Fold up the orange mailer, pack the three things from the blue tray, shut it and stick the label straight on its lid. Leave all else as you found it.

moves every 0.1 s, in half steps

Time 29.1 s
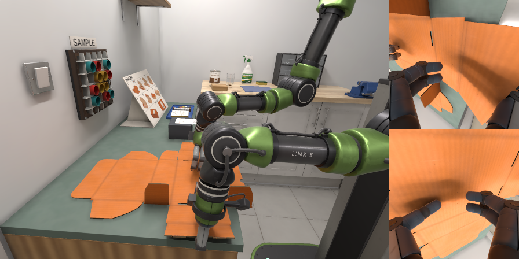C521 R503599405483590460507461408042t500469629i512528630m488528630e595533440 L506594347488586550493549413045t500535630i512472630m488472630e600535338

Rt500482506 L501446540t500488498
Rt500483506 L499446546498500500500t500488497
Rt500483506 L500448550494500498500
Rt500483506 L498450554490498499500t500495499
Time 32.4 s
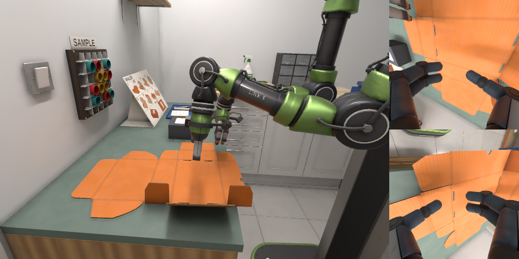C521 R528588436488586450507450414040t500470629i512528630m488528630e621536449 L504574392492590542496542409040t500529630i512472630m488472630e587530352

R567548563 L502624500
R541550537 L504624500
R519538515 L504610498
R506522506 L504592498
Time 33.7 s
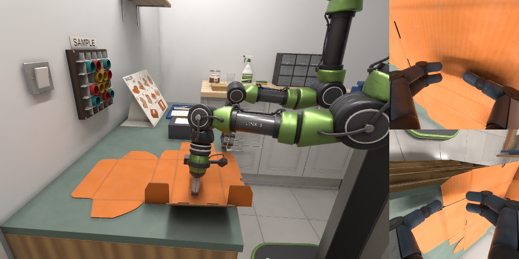C521 R535596443488586450507451413040t500470629i512528630m488528630e628536448 L503601392492591541496541409033t500523625i512472630m488472630e587530352

Lt500514509
Lt500515509
Lt500516509
R498502500 Lt500517509
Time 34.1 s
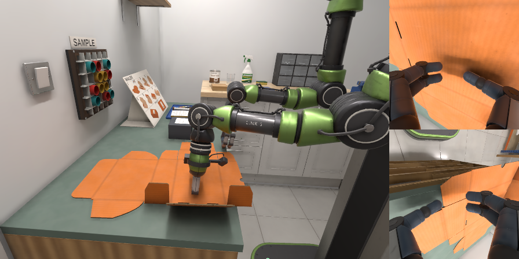C521 R535596443488586450507451413040t500470629i512528630m488528630e628536448 L503600392492591541496541409035t500524626i512472630m488472630e587530352

R496502500 Lt500518509
Lt500519509
Lt500519509
hold
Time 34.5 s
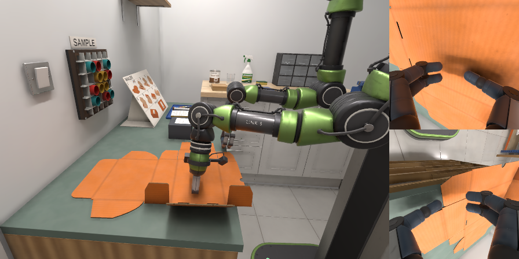C521 R535596443488586450507451413040t500470629i512528630m488528630e628536448 L503600392492591541496541409036t500525627i512472630m488472630e587530352

Lt500519508
Lt500519508
Lt500520508
R498506500
R498514502
R498520502 Lt500521507
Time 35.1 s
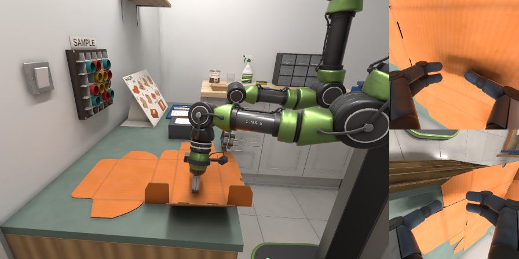C521 R535597443488586450507451413040t500470629i512528630m488528630e628536448 L503600392492591541496540409036t500526628i512472630m488472630e587530352

R498520502 L504526502
R498514498
R498508494 Lt500521507
R497504488 Lt500521507
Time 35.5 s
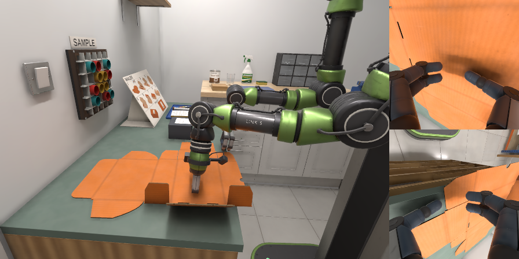C521 R535599443488586450507450413040t500471629i512528630m488528630e628536448 L503600392492591541496540409037t500526628i512472630m488472630e587530352

R499502482 Lt500522507
R499502480t500500501
R499502482
R497502486 Lt500522507
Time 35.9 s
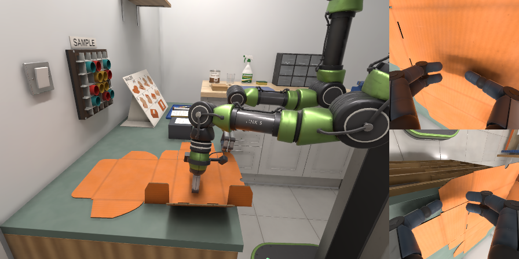C521 R535599440488586450507451413039t500471629i512528630m488528630e628536449 L503599392492591541496540409037t500527628i512472630m488472630e587530352

hold
Lt500522507
Lt500522507
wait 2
R498504494
R497504490
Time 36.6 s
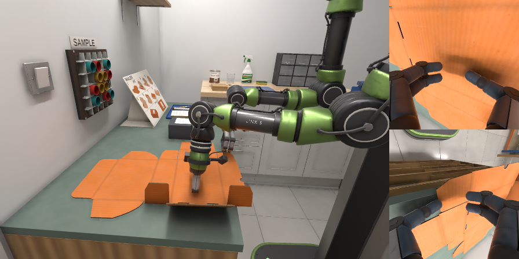C521 R535599440488586451507451413040t500471629i512528630m488528630e628536449 L503599392492591540496540409038t500527628i512472630m488472630e587530352

hold
Lt500523506
R497504492
hold
Rt500502501
Lt500521507
hold
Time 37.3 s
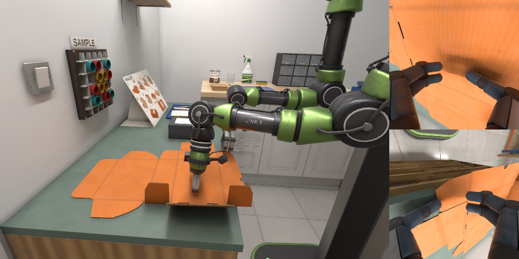C521 R535599439488586451507451413041t500470630i512528630m488528630e628536449 L503599393492591540496540409039t500528628i512472630m488472630e587530352

R498498494t500503500
R498492494
R497482492
R497476492t500504499
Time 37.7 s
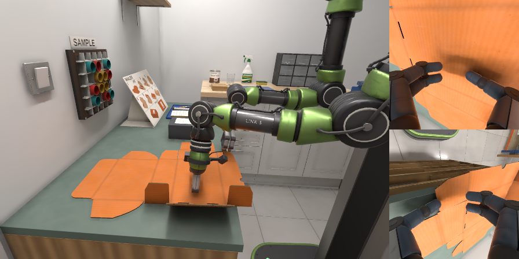C521 R535597439488586451507451413042t500469630i512528630m488528630e628536449 L503599393492591540496540408039t500528628i512472630m488472630e587530352

R497470488t500505499 Lt500520507
R497468486
R497464480t500506499
R496464476
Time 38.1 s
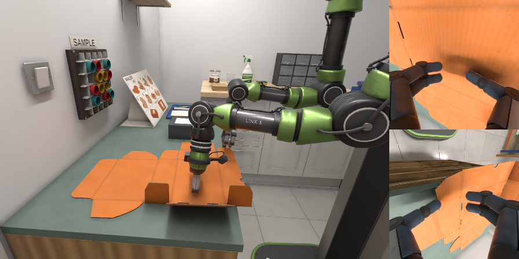C521 R535593438488586451507451413042t500469630i512528630m488528630e629536449 L503599393492591540496540408039t500528628i512472630m488472630e587530352

R496466472t500507498
R498468468
R497472464498498500500
R497476462496498500500t500505499
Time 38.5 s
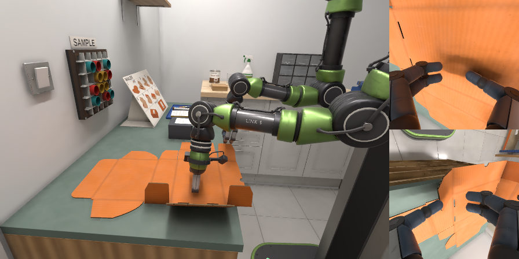C521 R535586434488586451507452413037t500473628i512528630m488528630e628536449 L503599393492591540496540408039t500528628i512472630m488472630e587530352

R497478462488498499500
R499478460478496500500t500501501 Lt500519507
R499480460468496498500t500499502
R499482462462494499500t500497503
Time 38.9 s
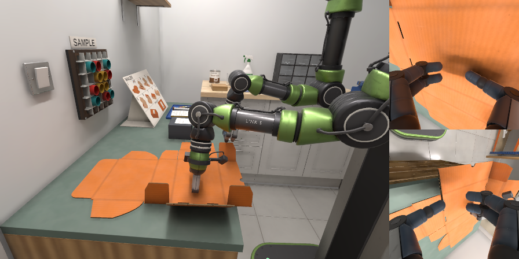C521 R535582429489581442508442419034t500477627i512528630m488528630e628536449 L503599392492591540496540409038t500527628i512472630m488472630e587530352

R499488462464496499500t500496503
R499494458472496500500t500494503
R500514448496496504500t500493503
R500534440521496507500t500492503 Lt500520507
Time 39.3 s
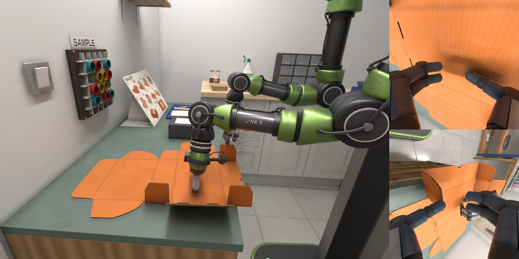C521 R535581422489574433511434425033t500478627i512528630m488528630e628536449 L503599392492591540496540409038t500527628i512472630m488472630e587530352

R501548436539496507500t500491504
R502556438547494507500t500487505
R500554442547492509500t500490503
R500546448547488509500t500495501
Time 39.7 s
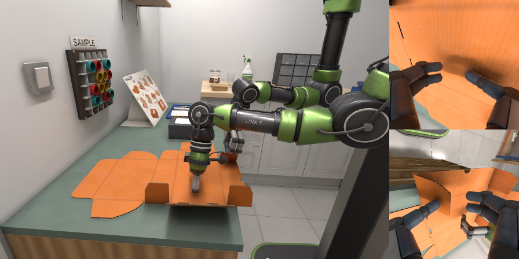C521 R535589413488587453516455412044t500466631i512528630m488528630e626536451 L503599392492591540496540409038t500527628i512472630m488472630e587530352

R503548452541486509500
R501548458535484510500t500499500 Lt500521507
R500550466525488506500t500502499
R498546476t500503499
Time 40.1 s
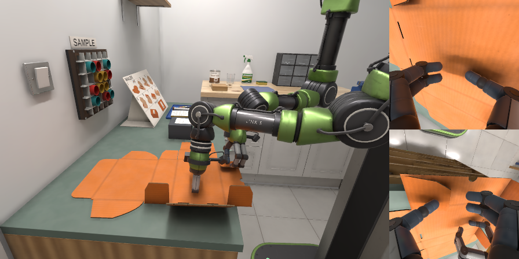C521 R536597407487594469524473407045t500466631i512528630m488528630e622536451 L503599392492591541496540409038t500527628i512472630m488472630e587530352

R499536484508498501500t500504499
R497516490502502500500t500504499
R493478492490510495500
R488434497477518490500t500504501
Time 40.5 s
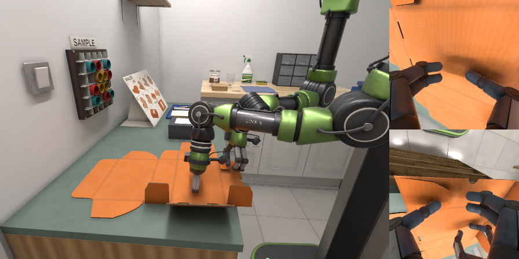C521 R536597406486594470522473406041t500470629i512528630m488528630e621536450 L503599393492591540496540409038t500527628i512472630m488472630e587530352

R488398505467524488500t500503501
R497384516461524487500
R520404531457516489500
R545430545453506491500t500499500
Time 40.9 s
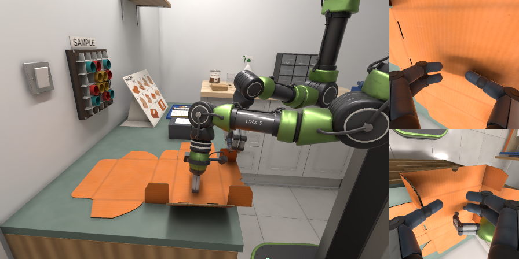C521 R536580408488587452509453412039t500472630i512528630m488528630e622536451 L503599392492591541496540409038t500527628i512472630m488472630e587530352

R568448553454500495500
R580466554458496499500
R565514539470498500500
R540564523482498501500
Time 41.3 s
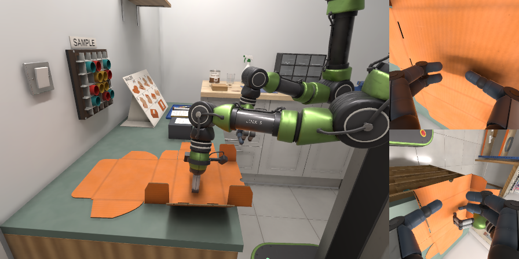C521 R548577416489575435509435424040t500471630i512528630m488528630e638534452 L503599392491591541496540409038t500527628i512472630m488472630e587530352

R517584509
R504576502
R500548500
R500526500
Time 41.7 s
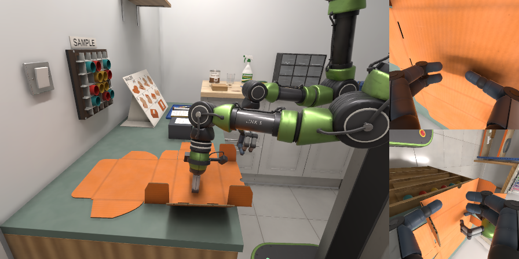C521 R549588417490573433510434426040t500471630i512528630m488528630e641533452 L503599392492591541496540409038t500527628i512472630m488472630e587530352

hold
R498504500
Lt500522507
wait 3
R496502498
R494502498
hold
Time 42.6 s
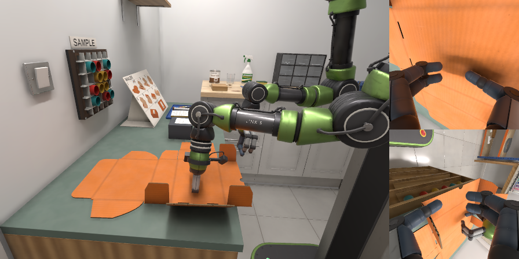C521 R549588417489574433510434426040t500471630i512528630m488528630e642533452 L503599392492591541496540409038t500527628i512472630m488472630e587530352

hold
hold
R486502499
R476500498
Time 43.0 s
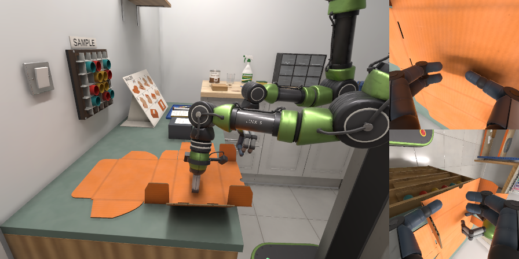C521 R548588417489574433510434426040t500471630i512528630m488528630e641534452 L503599392492591541496540409038t500527628i512472630m488472630e587530352

R466490498
R462480499
R456468499
R448462498
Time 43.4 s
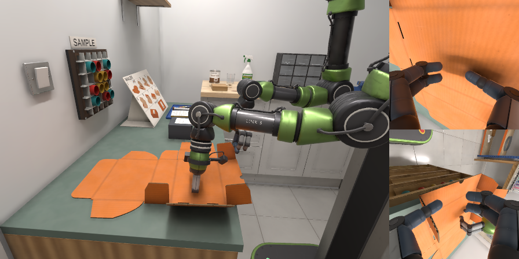C521 R543585417489574433509434426039t500472629i512528630m488528630e636535451 L503599393491591541496540409038t500527628i512472630m488472630e587530352

R436462499t500499500
R428466497
R422472498
R420482498
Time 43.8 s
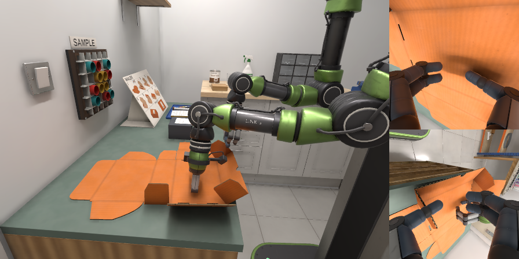C521 R533579416489574433509434425038t500473628i512528630m488528630e627536450 L503599393491591541496541409038t500528628i512472630m488472630e586530352

R418492498
R422504498t500497501
R428514497t500496502
R436522499t500495502
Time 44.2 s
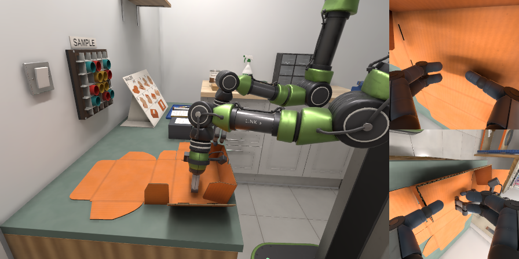C521 R521579416489574434510434425037t500474628i512528630m488528630e615536449 L503599393491591541496541409038t500527628i512472630m488472630e586530352

R446526498t500495503
R458520501t500494503
R471482510502500498500t500494503
R476444524508502499500t500494502
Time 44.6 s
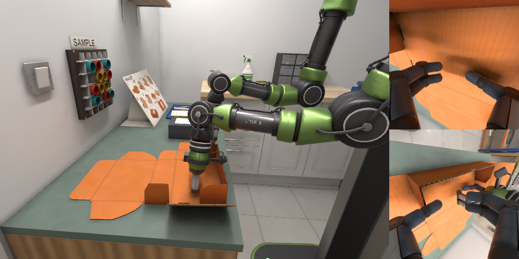C521 R515580416490574434510435425040t500471630i512528630m488528630e608536448 L503599393491591541496540409038t500527628i512472630m488472630e586530352

R455438549518504499500
R429460573528504500500t500499500
R406496587530504500500t500502499
R394522588526504500500t500503499
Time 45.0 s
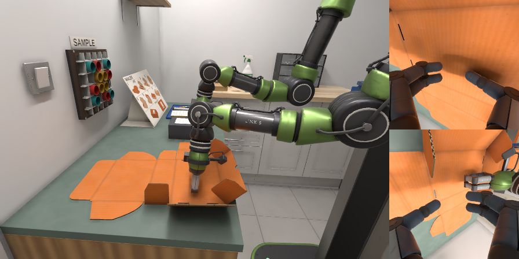C521 R506573426488582443508444418043t500468630i512528630m488528630e598534448 L503599393491591541496540409038t500527628i512472630m488472630e586530352

R389546580518502499500t500503499
R391566572510502499500
R398584561
R412596552
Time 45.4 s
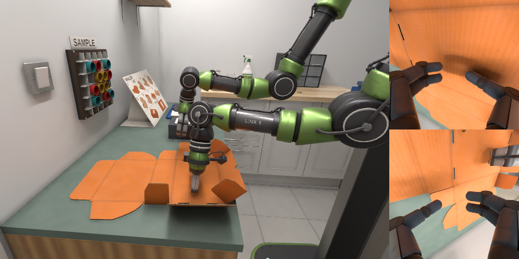C521 R489582438489585449507450414040t500471630i512528630m488528630e582529450 L503599393491591541496540409038t500527628i512472630m488472630e587530352

R438590537
R465574521
R486548507
hold
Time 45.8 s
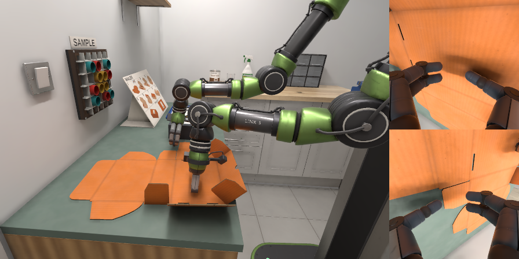C521 R481595443488586450507450414040t500471629i512528630m488528630e574525451 L503599393492591540496540409038t500527628i512472630m488472630e587530352

Lt500523506
hold
hold
Lt500522507
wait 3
R502502498
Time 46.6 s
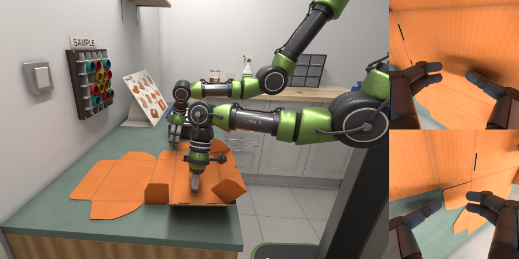C521 R481596443488586450507450413040t500471629i512528630m488528630e574525451 L503599393492591541496540409038t500528628i512472630m488472630e586530352

hold
hold
R500500498
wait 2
R492508499500498500500
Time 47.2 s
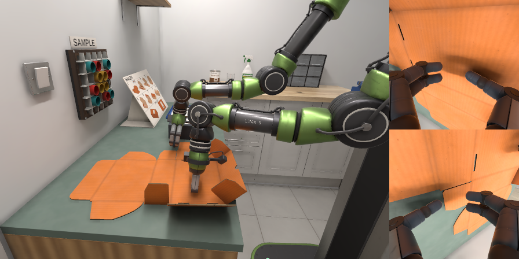C521 R481596443488586450507450413040t500471629i512528630m488528630e574525451 L503599393492591541496540409038t500528628i512472630m488472630e586530352

R488518497500496500500
R488520495500494500500 Lt500521507
R492518495
R497512492
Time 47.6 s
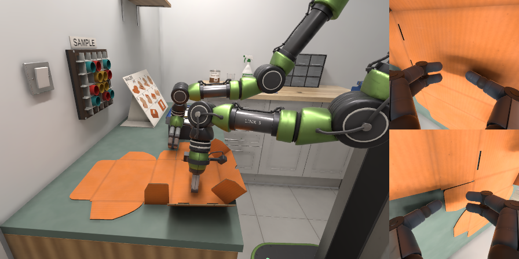C521 R480599442489586450509450414040t500471629i512528630m488528630e571524451 L503599393492591541496540409038t500528628i512472630m488472630e587530352

R499506488
R499502484
R501502480
R501502480
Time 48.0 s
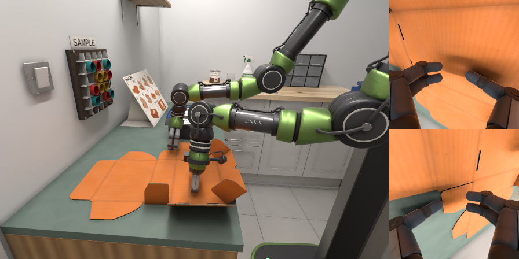C521 R480599441489586450509451414039t500471629i512528630m488528630e571524450 L503599393492591541496540409038t500528628i512472630m488472630e586530352

R499502484t500499501
R499502490
R499502492
hold
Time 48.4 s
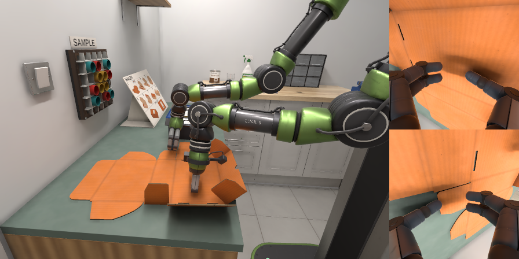C521 R480599439489586450509451413040t500470629i512528630m488528630e571524450 L503599393491591540496540409038t500528628i512472630m488472630e586530352

hold
R500498494
R500490494
R499482492 Lt500520507
R499474492t500502500
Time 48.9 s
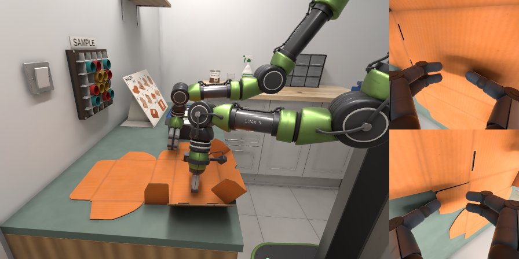C521 R480598439489586450509451413042t500469630i512528630m488528630e572524450 L503599393492591540496540409038t500528628i512472630m488472630e587530352

R499468490t500503500
R499466488t500504499
R499464482t500505499
R498464478
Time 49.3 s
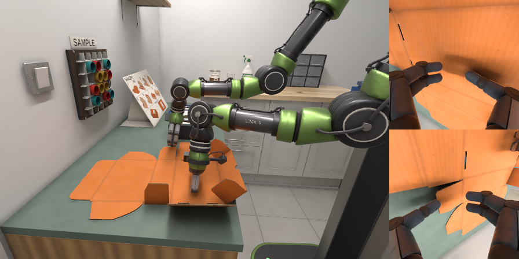C521 R480593438489586450509451413042t500468631i512528630m488528630e573525449 L503599393492591540496540409038t500528628i512472630m488472630e587530352

R498464474t500506498
R500466470
R500470466t500506499
R499474464
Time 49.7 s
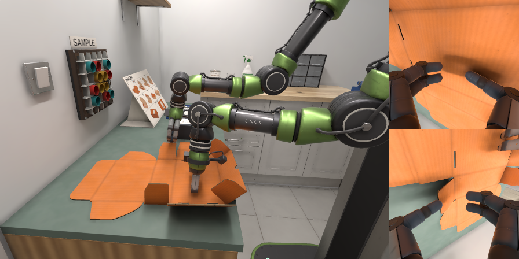C521 R480587435489586450509451413040t500471629i512528630m488528630e573525448 L503599393491591540496540409038t500528628i512472630m488472630e586530352

R501478462488498499500
R501478460478498500500
R501482460468496498500t500500501
R501484460462494499500t500498502
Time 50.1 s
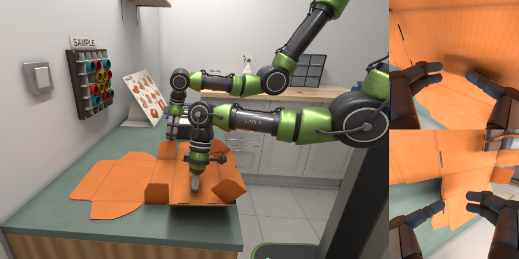C521 R480582429489582443510444418034t500476628i512528630m488528630e573525448 L503599393491591541496540409038t500527628i512472630m488472630e586530352

R503488460464494499500t500496502
R503496458472496500500t500495503
R502514450496500500500t500494503
R502534440520504501500t500493503
